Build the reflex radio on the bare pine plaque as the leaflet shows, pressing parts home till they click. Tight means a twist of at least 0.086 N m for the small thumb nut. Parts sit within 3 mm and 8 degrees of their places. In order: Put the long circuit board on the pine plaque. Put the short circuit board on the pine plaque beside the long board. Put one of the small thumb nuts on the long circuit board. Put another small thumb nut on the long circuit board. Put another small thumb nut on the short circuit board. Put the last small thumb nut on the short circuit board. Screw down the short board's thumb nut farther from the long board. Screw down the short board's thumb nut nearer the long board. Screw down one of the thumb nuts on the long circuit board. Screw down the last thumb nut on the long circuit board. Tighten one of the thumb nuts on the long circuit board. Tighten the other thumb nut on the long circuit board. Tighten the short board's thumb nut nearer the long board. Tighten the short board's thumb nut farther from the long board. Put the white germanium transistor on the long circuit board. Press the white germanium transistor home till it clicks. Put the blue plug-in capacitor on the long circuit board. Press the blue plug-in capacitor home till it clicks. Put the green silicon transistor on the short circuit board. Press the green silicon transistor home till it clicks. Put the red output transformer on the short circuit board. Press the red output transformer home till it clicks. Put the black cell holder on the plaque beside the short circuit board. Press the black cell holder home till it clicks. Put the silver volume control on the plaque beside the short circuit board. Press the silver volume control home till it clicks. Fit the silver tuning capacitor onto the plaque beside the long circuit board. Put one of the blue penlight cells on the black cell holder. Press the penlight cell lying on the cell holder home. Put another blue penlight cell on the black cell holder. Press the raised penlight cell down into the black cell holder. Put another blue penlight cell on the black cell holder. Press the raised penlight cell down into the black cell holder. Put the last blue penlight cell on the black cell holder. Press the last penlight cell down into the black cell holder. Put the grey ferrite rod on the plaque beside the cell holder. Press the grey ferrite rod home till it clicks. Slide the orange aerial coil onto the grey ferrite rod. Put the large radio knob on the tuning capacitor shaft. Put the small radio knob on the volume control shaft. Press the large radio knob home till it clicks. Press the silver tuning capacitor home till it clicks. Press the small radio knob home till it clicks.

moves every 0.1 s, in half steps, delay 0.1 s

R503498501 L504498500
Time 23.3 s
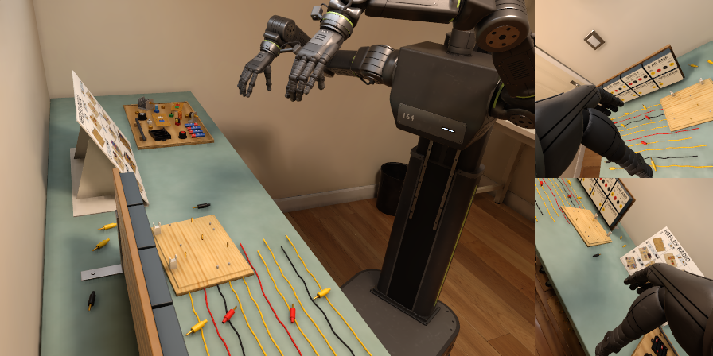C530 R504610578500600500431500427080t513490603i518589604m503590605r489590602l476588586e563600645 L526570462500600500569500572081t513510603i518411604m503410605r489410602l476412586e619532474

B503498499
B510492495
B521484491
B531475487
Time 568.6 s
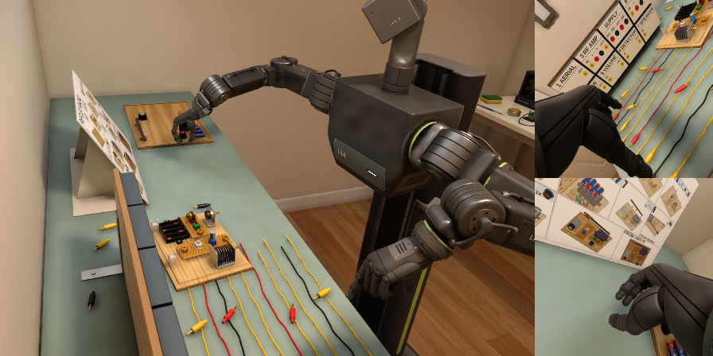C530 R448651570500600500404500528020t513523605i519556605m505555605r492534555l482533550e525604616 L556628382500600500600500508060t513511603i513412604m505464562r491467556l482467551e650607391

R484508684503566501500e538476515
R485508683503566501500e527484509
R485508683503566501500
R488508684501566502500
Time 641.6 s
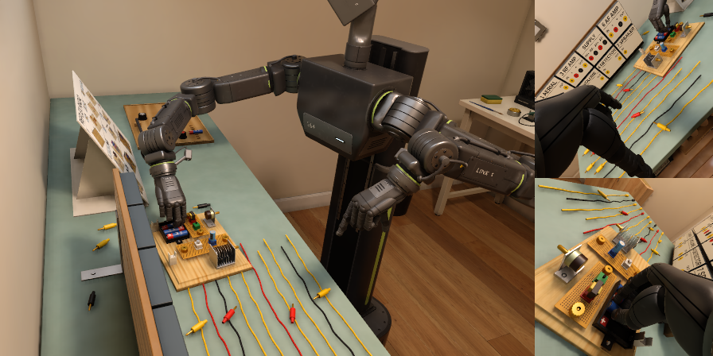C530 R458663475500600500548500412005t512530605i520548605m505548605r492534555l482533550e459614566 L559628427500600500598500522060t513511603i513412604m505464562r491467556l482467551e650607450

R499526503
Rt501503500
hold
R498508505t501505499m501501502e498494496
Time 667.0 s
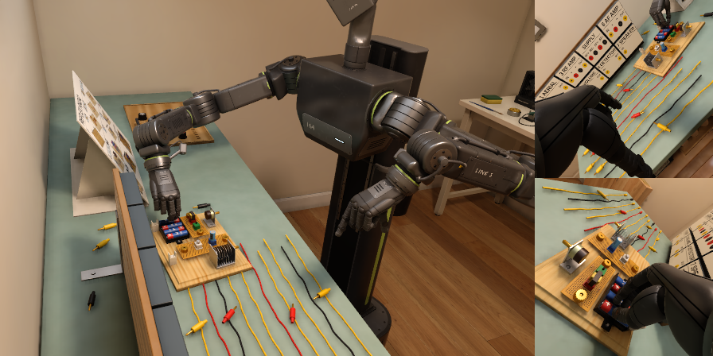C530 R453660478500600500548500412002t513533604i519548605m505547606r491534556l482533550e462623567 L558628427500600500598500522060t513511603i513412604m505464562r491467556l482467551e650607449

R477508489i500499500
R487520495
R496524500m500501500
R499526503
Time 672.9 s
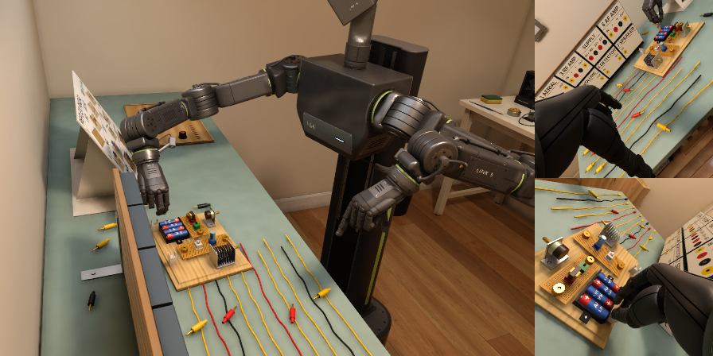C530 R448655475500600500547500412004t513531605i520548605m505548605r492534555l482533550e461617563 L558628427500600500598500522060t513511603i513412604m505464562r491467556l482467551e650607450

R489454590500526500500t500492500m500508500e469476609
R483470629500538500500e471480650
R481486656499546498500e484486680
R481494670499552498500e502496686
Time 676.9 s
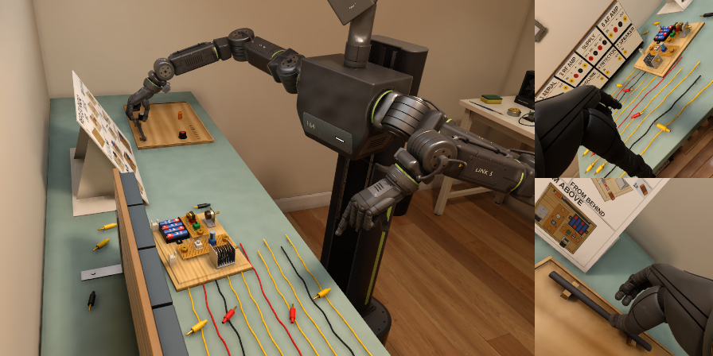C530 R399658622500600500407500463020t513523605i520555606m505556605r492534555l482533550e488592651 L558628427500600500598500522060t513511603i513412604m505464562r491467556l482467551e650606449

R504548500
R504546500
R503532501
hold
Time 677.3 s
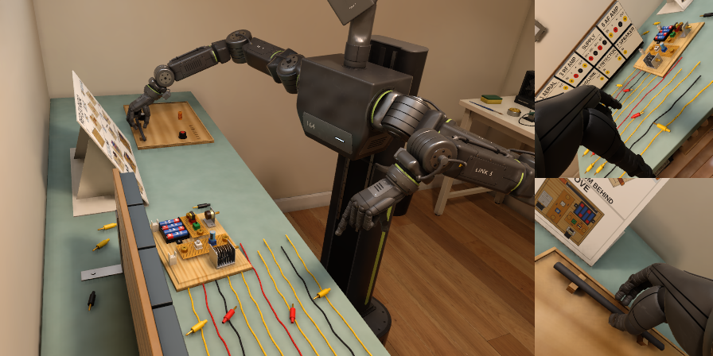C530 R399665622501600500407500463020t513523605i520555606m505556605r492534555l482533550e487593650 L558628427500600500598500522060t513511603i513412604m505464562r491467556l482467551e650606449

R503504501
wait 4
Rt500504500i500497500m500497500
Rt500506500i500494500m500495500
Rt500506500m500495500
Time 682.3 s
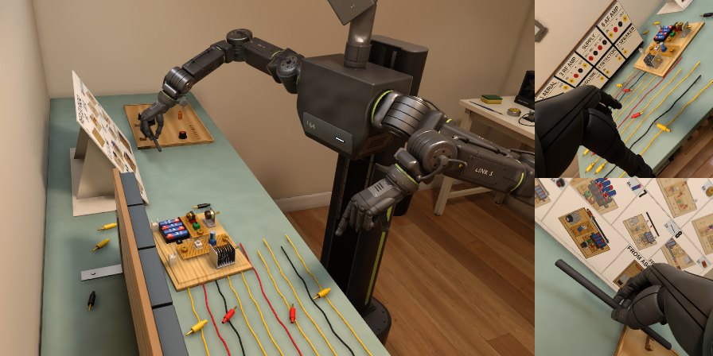C530 R424655575501600500409501460005t513530605i520548606m505549605r492534548l482534544e483595646 L558628427500600500598500522060t513511603i513412604m505464562r491467556l482467551e650606449

R573492339497498499500
R567492338497496499500e417578398
R564494335e417578380
R558494333498496501500e419562362
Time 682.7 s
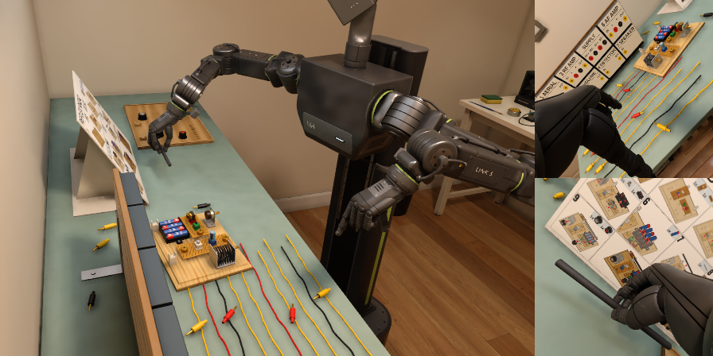C530 R434654553502600499409501459005t513530605i520548606m505549605r492534548l482534544e473604637 L558628427500600500598500522060t513511603i513412604m505464562r491467556l482467551e650606449

R555494330498496501500e422534347
R548494329498496501500e429498337
R543494329498496501500e439470327
R539496329498496501500e454452324
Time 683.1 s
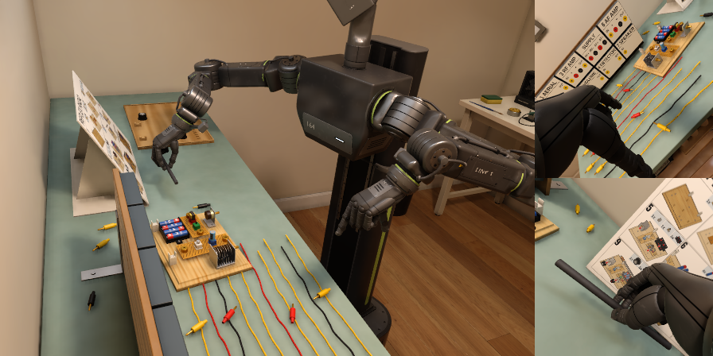C530 R443654523502600498410501457005t513530605i520548606m505549605r492534548l482534544e458610607 L558628427500600500598500522060t513511603i513412604m505464562r491467556l482467551e650607449

R534496329498496501500e471442323
R532496328498496501500e489428318
R529496328498496501500t501512496i499492497m500496499r500501499l500501499e507418316 Le499496498
R527496328497496499500e529416314
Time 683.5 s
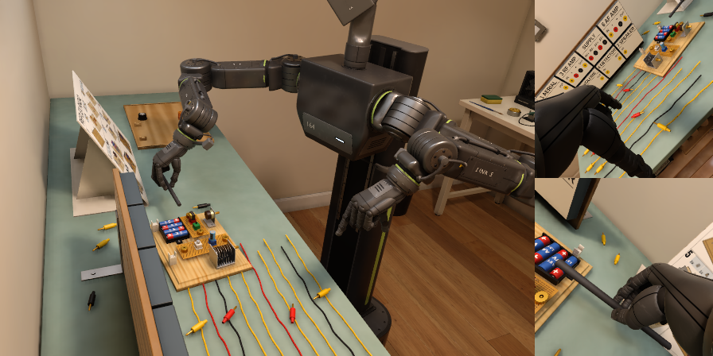C530 R449654496502600498411501455005t513530605i520548606m505549605r492534548l482534544e455600579 L558628427500600500598500522060t513511603i513412604m505464562r491467556l482467551e650606450

R525496329e547438323 Le496504497
R524496332497496499500m500494497r499501500e560472337
R524500341e570502348
R522512369
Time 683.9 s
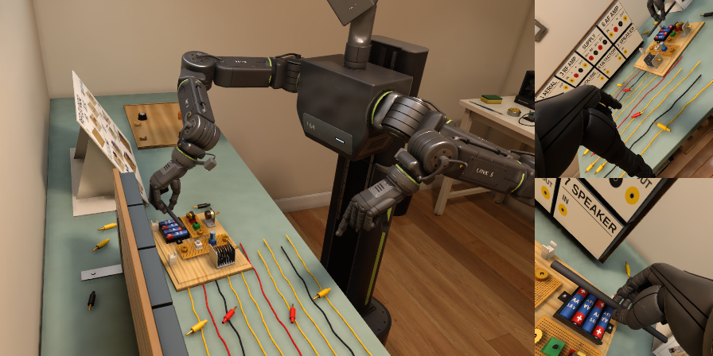C530 R452654472502600499411501454005t512530605i520548606m505549606r492535547l482535543e461593558 L558628427500600500598500522060t513511603i513412604m505464562r491467556l482467551e650607449

R517524403496498500500
R510524444
R506518475
R501508493
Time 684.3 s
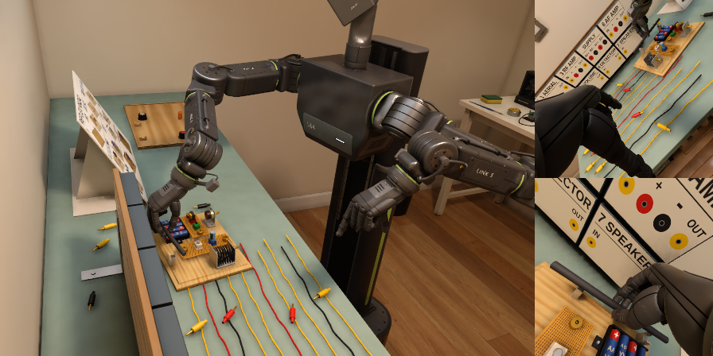C530 R455656454502600498412501452005t512530605i520547606m506549606r491536547l482535543e470596541 L558628427500600500598500522060t513511603i513412604m505464562r491467556l482467551e650607449

hold
hold
hold
Rt503512496i498493497
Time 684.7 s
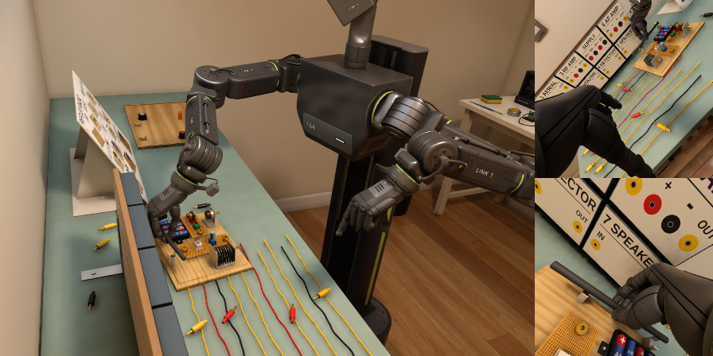C530 R456658452502600497412501452005t512530605i520547606m506549606r491536547l482535543e471597540 L558628427500600500598500522060t513511603i513412604m505464562r491467556l482467551e650607449

hold
R500498504
R499498507
hold
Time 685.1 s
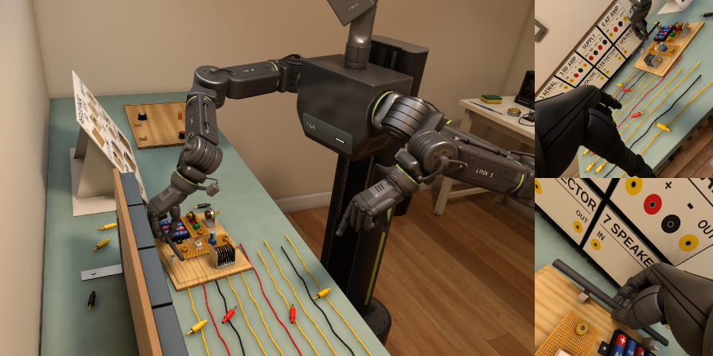C530 R456658452502600497412501452005t513530605i520548605m506549605r491536547l482535543e471597540 L558628427500600500598500522060t513511603i513412604m505464562r491467556l482467551e650607449

hold
hold
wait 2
R501494502506506504500
R501492502509510505500
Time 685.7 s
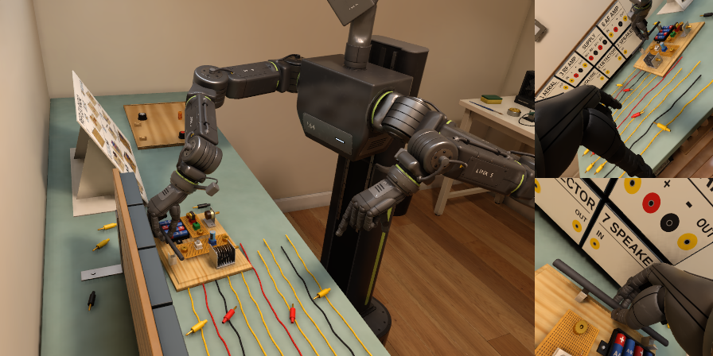C530 R455658453502600497412501452005t513530605i520548605m506549605r491536547l482535543e470597541 L558628427500600500598500522060t513511603i513412604m505464562r491467556l482467551e650607449

R501496502509510505500
R502504504
hold
hold
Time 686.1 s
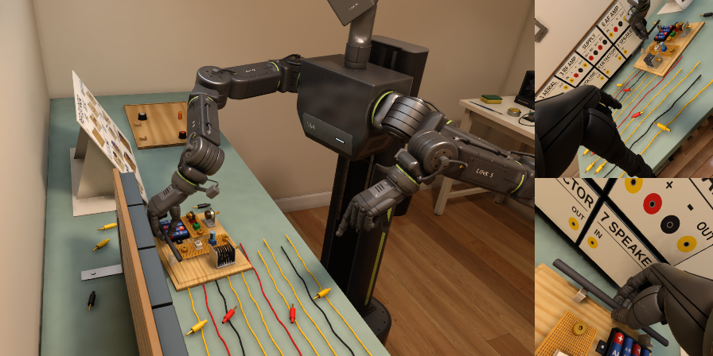C530 R455658453500600501410501456005t513530605i520548605m506549605r491536547l482535543e472597538 L558628427500600500598500522060t513511603i513412604m505464562r491467556l482467551e650607449

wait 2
R501498502
hold
R501502502
R503504501
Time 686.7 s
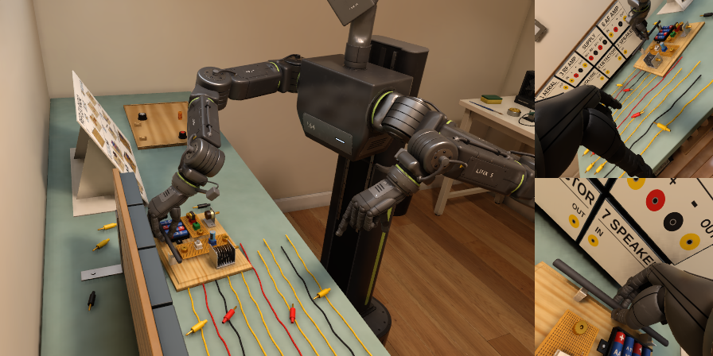C530 R455658453500600501410501457005t513530605i520548605m506549605r491536547l482535543e473598538 L558628427500600500598500522060t513511603i513412604m505464562r491467556l482467551e650607449

R503508501
R501508502
R502510504
R500510504
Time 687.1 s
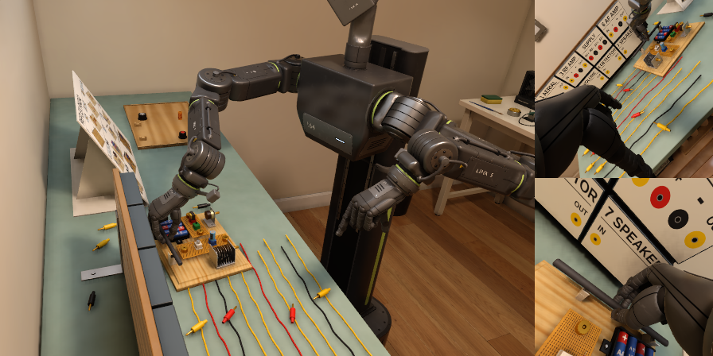C530 R456659453500600501410501457005t513530605i520548605m506549605r491536547l482535543e473598537 L558628427500600500598500522060t513511603i513412604m505464562r491467556l482467551e650607449

R502510504
R500508504
R501506502
hold
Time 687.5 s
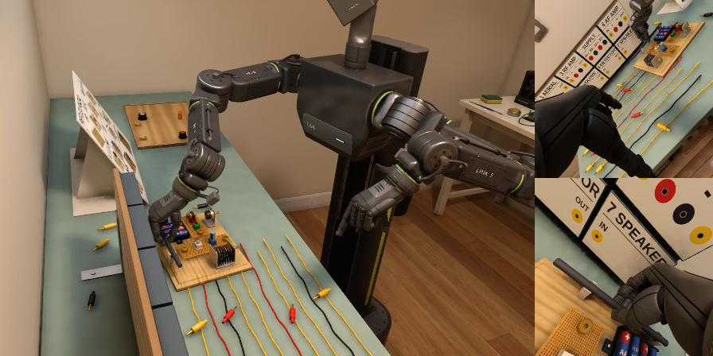C530 R455661453500600501410501457005t513531605i520548605m506549605r491536547l482535543e473599537 L558628427500600500598500522060t513511603i513412604m505464562r491467556l482467551e650607449

hold
R502500504
hold
hold
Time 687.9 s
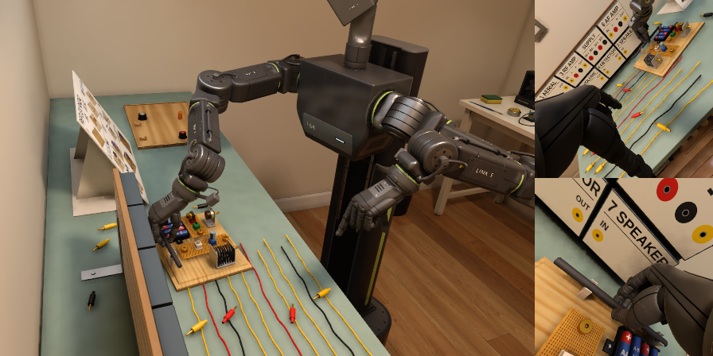C530 R455661453500600501410501457005t513531604i520548605m506549605r491536547l482535543e473600537 L558628427500600500598500522060t513511603i513412604m505464562r491467556l482467551e650607449

hold
Rt502508497i499495498m499496498
Rt500502500i500499500m500499500
Rt500499500i500501500m500501500
Rt500498500i500501500m500501500
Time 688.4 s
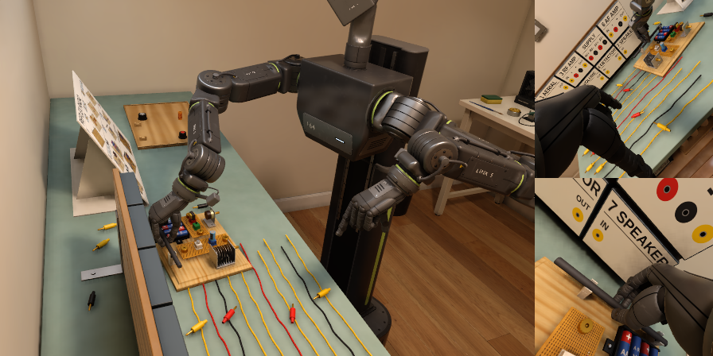C530 R456662453500600501410501457007t513530605i520550606m506550606r491536547l482535543e473600537 L558628427500600500598500522060t513511603i513412604m505464562r491467556l482467551e650607449

Rt500498500i500502500m500502500
Rt500497500i500502500m500502500
Rt500497500i500503500m500503500
Rt500497500m500502500r500500501l500500501
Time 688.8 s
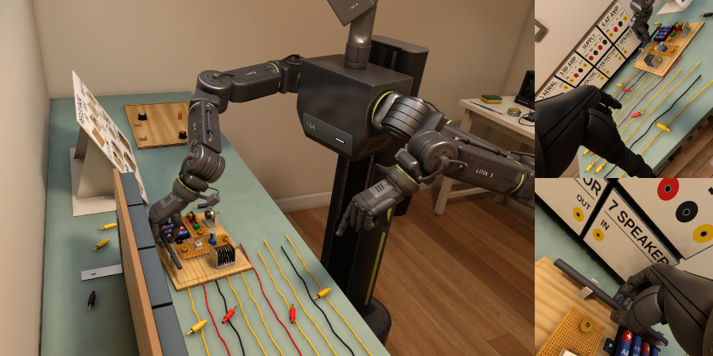C530 R456662453500600501410501457012t513528605i520552606m506552606r491536547l482535543e473600537 L558628427500600500598500522060t513511603i513412604m505464562r491467556l482467551e650607449

Rl500499503
Rm500500499r500498505l500498505
R499496503r500499503l500499503
R501484502r501497504
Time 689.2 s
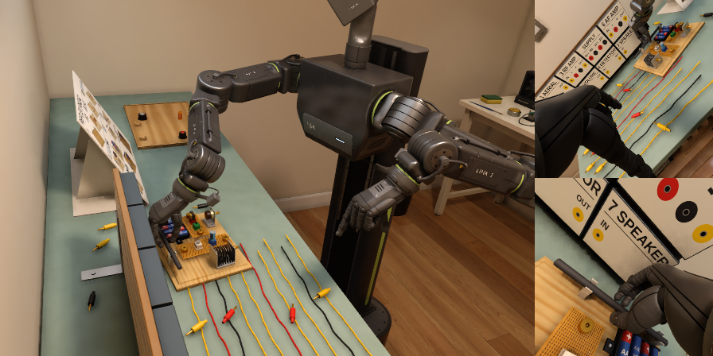C530 R456662453500600501410501457015t513526605i520553606m506554605r491535550l481533546e473600537 L558628427500600500598500522060t513511603i513412604m505464562r491467556l482467551e650607449

R498476505500498500500r501498503l501500501
R495476513498494501500
R492482520496490502500r500501503l501499503
R493488517
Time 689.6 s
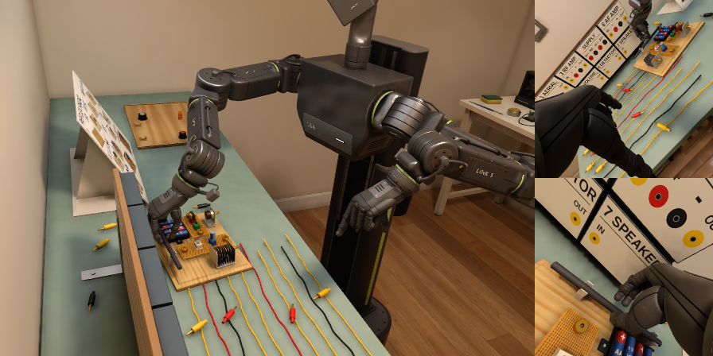C530 R455659454500600501411500455015t513526605i520553606m506554605r492532554l482533548e472598538 L558628427500600500598500522060t513511603i513412604m505464562r491467556l482467551e650607449

hold
Rl500500501
hold
Rm500499500
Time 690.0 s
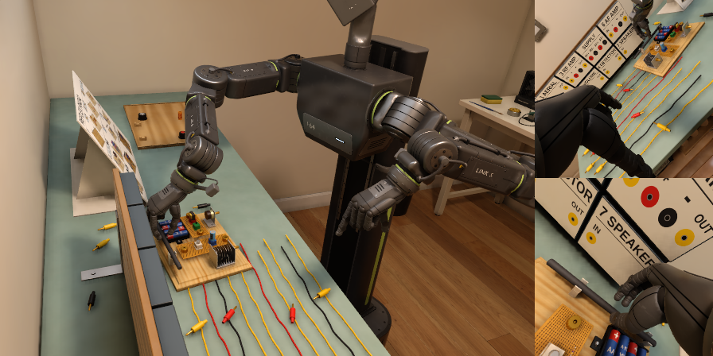C530 R454658455499600500412499452015t513526605i520553606m506554605r492534556l482533550e470597541 L558628427500600500598500522060t513511603i513412604m505464562r491467556l482467551e650607449

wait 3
Rt500505500i500493499m500496500
hold
Rt500505500m500495500
Rt500505500i499495500m500495500
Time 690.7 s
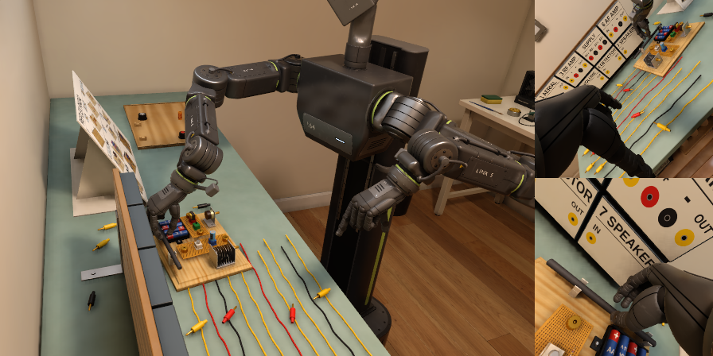C530 R454658455499600500412499452008t513529605i521549605m506550605r492534556l482533550e470597541 L558628427500600500598500522060t513511603i513412604m505464562r491467556l482467551e650607449

Rt500505500m500495500
Rt500505500i500496500m500495500
R502500504499500498500t500505498i500498499m499498499
R502504504t502521490i497489496m499490495r500500498l500500499
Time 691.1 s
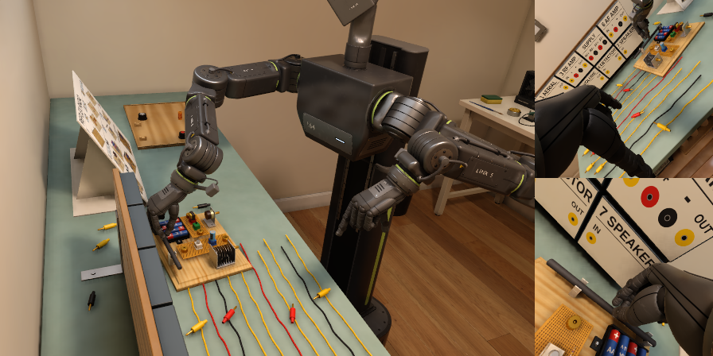C530 R454658455499600500412499452000t513534605i520544605m506544605r492534556l482533550e470597541 L558628427500600500598500522060t513511603i513412604m505464562r491467556l482467551e650607449

R499508503500500496500t506538475i494480490m498482488l500500498
R499514503t508542465i493476485m497478484r500500497l501500498
R499520503t506535475i495480488m498483488l501501498
R502524504500500500500t504525483i496487493m498487492r500500498l501501498
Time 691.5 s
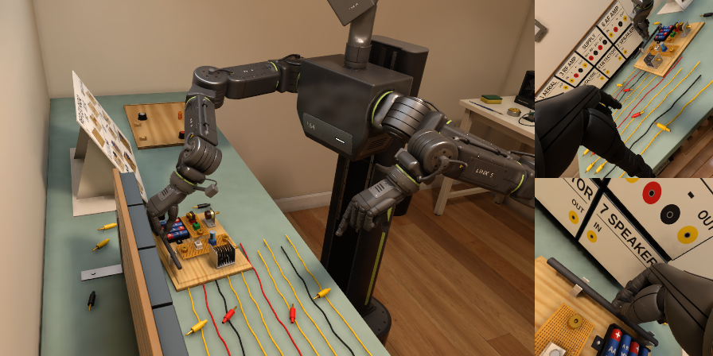C530 R454659455501600500412501453000t513542602i519540604m505541604r492534554l482533548e470598541 L558628427500600500598500522060t513511603i513412604m505464562r491467556l482467551e650607449

R502526504t502517489i498492496m499491495r500500498l500500498e505510493
R502528504t501510494i500497499m499495498r500500498l500500498
R504522503t499501498i501501501m498499500r500500498l500500498
R503510501t498496500i500504502m498502502r500500498
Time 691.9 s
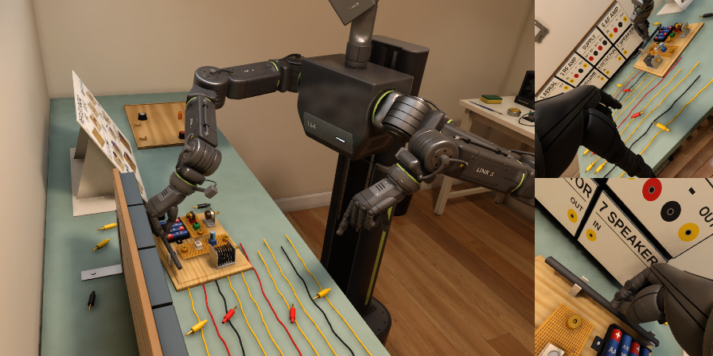C530 R454659455500600499412500453000t513542602i521538603m506541603r492534551l482533546e470598541 L559628428500600500598500522060t513511603i513412604m505464562r491467556l482467551e650607449

R504494503t500504497i500501501m500499500r500501498l500501498
R504480503t504526484i497492495m499489493r499501499l500501499
R502474504t508540467i494482488m498480485
R502474504t509541463i494477483m497477482r499501499
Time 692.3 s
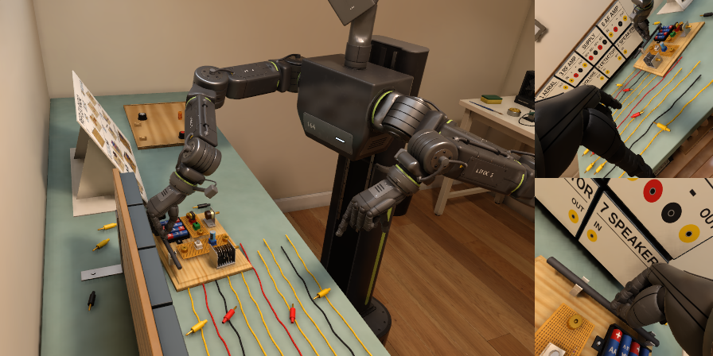C530 R454659455501600500412501453000t512540601i519540604m505542604r492534549l482534544e470598541 L558629427500600500598500522060t513511603i513412604m505464562r491467556l482467551e650607449

Ri497475483r500501499l500501499
Rt510540462i495478485
Rt510539462i494479485m497478483r500501499
Rt508535468i495482488m497481486r500501498l500500498
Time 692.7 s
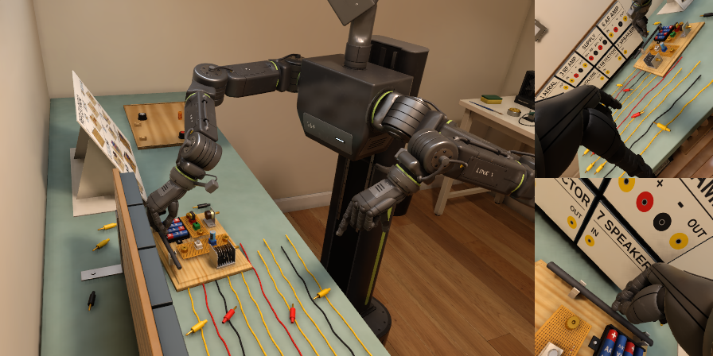C530 R454656455501600500412501453000t512543601i519538603m505541603r492535548l482535543e470596541 L558628427500600500598500522060t513511603i513412604m505464562r491467556l482467551e650607450

Rt505529476i497485492m498484490
Rt503518487i498490495m498496498r500501498l500500498
Rt501509495i500494497m499502502r500501498
Rt500501500i502497498m499506503l500501499
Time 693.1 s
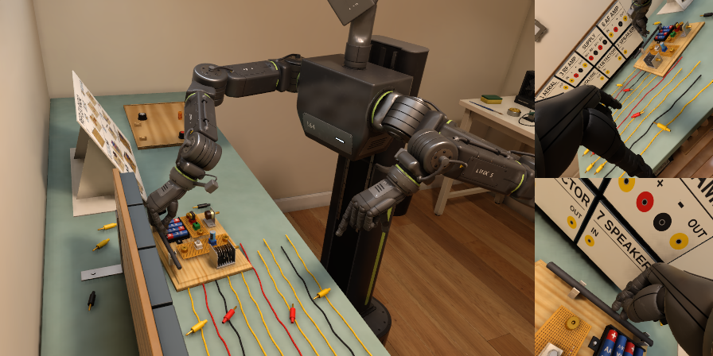C530 R454656455501600500412501453000t512550597i518537603m504532598r492536546l482535541e470596541 L558628427500600500598500522060t513511603i513412604m505464562r491467556l482467551e650607450

Rt498494504i503502499m499509504r500501498l500501499
Rt498486507i502506501m499510504r500501500l500501500
Rm500508504r500499502l501499502
Rr500499504l501498504
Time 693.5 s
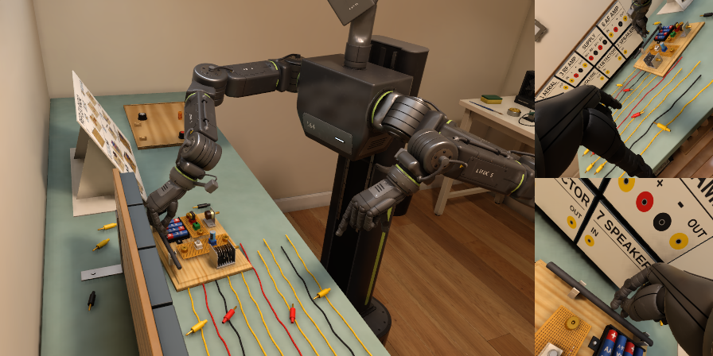C530 R454656455501600500412501453000t513548599i521539602m503538601r492537545l481536540e470596541 L558628427500600500598500522060t513511603i513412604m505464562r491467556l482467551e650607450

Rr500498504l501498504
Rr500499503
Rr500499502l500500502
hold
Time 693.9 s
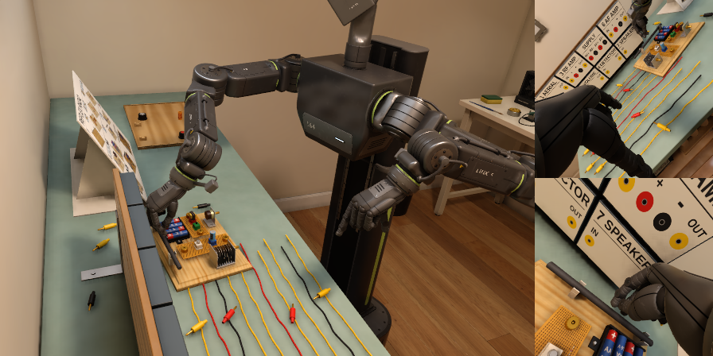C530 R454656455501600500412501453000t513546601i522541603m504540602r492535549l482534545e470596541 L558628427500600500598500522060t513511603i513412604m505464562r491467556l482467551e650607450

Rl500500501
Ri501502501
hold
hold
Rt496491503
hold
Rm500504502
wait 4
R501464502
R501430502
R501392502e501444506
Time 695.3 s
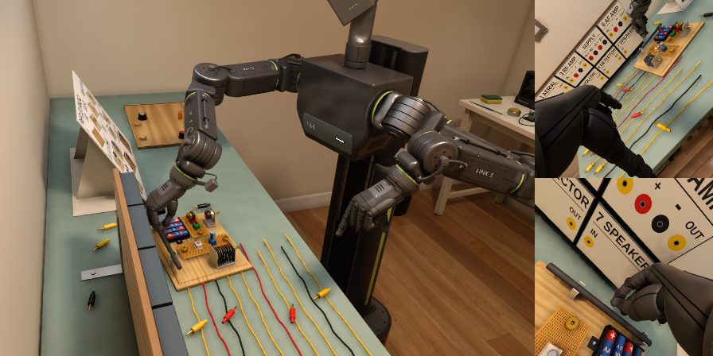C530 R454652455501600500412501453000t513545601i522542604m504540602r492535550l482534546e470594542 L558628427500600500598500522060t513511603i513412604m505464562r491467556l482467551e650607450

R502376504e505426506
R502378504e511420504
R502392504e513432503
R501426502e512454501
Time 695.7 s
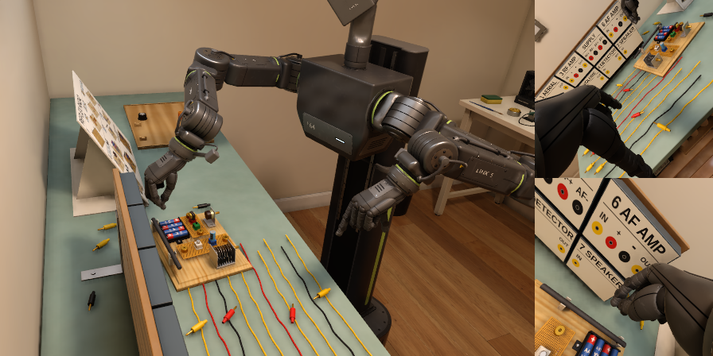C530 R454636455501600500412501453000t513545601i522542604m504540602r492535550l482534546e470586543 L558628427500600500598500522060t513511603i513412604m505464562r491467556l482467551e650607450

hold
R499484503
hold
hold
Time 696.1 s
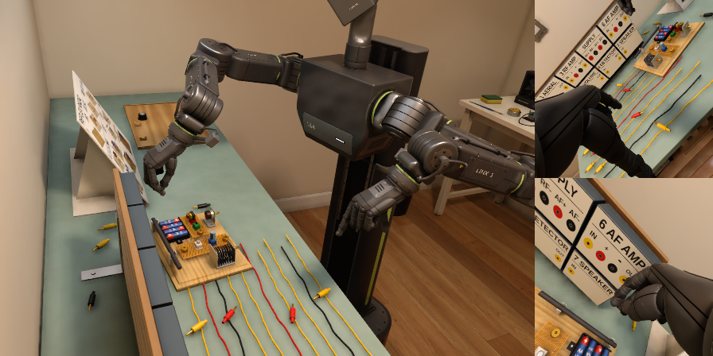C530 R454629455501600500412501453000t513545601i522542604m504540602r492535550l482534546e471580543 L558628427500600500598500522060t513511603i513412604m505464562r491467556l482467551e650607449

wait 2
B500499496
B498496485
Ri501501501 B496491469
B494486453
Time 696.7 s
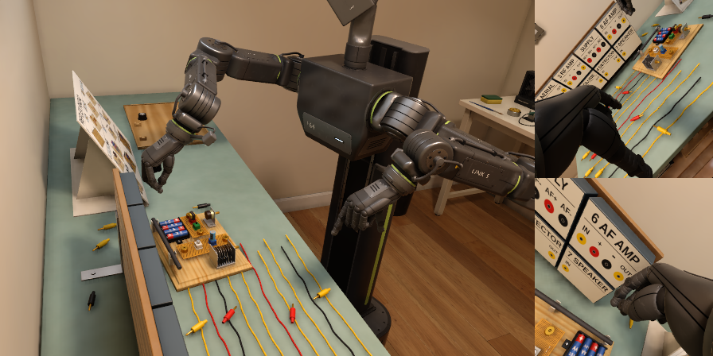C530 R450629462501600500410501456000t513545601i522542604m504540602r492535550l482534546e470580549 L553629429500600500598500518060t513511603i513412604m505464562r491467556l482467551e645607448

B493483440
B491481432
B491481429
B491481431
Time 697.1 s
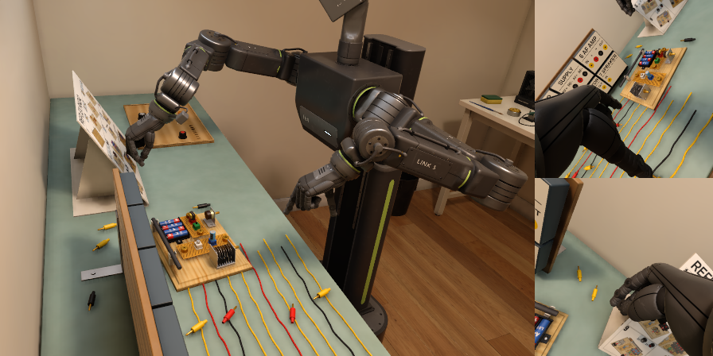C530 R434629492501600500404501472000t513545601i523542604m504540602r492535550l482534546e469580570 L530628443500600500600500501060t513511603i513412604m505464562r491467556l482467551e628607446

B492482436
Ri500501500 B493484445
B495489458
B497493475
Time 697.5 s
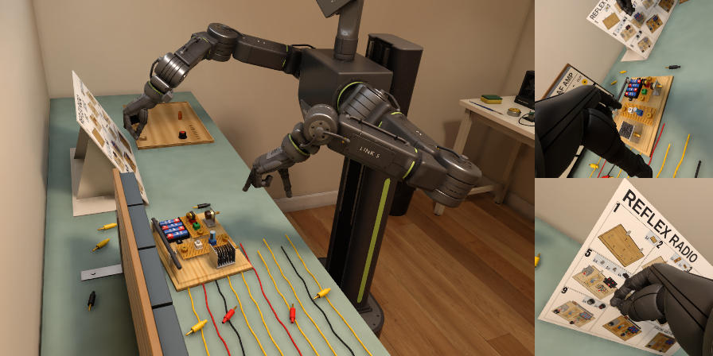C530 R423629526501600500401501489000t513545601i522542604m504540602r492535550l482534546e472580599 L509628461500600500599500484060t513511603i513412604m505464562r491467556l482467551e604607447

B499497489
B500496488
B500493475
B500488458
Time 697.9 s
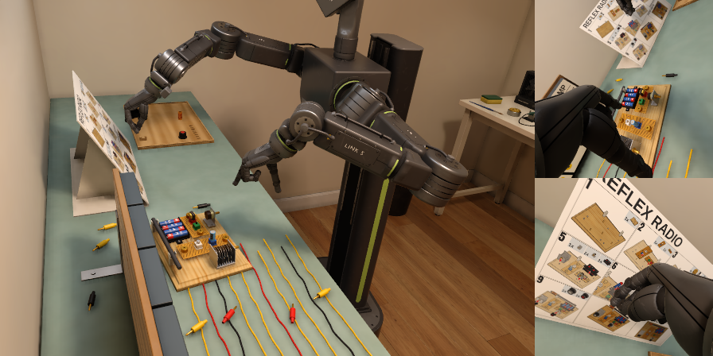C530 R422629535501600500400501494000t513545601i522542604m504540602r492535550l482534546e474580607 L504629465500600501598500479060t513511603i513412604m505464562r491467556l482467551e597607448

B500484445
B500480435
B500479430
Rm499504502 B500479429
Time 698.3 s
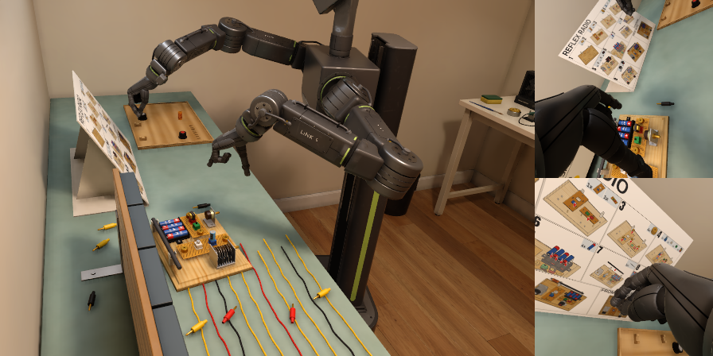C530 R415629569501600500401501511000t513545601i522542604m504540602r492535550l482534546e478580629 L485628487500600500593500463060t513511603i513412604m505464562r491467556l482467551e576607452

B500480432
B500482440
B500486451
Rt497492502m500504502 B500490465
